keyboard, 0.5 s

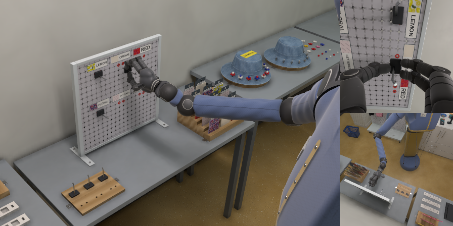R -144 897 1682, -69 0 72, 0 -100 0, 20, tips 0 -24 159, 15 19 160, -15 19 160. Base. Camera 2076, 3 56 83, 100 -5 0

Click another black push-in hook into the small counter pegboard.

> a7 w7 x15
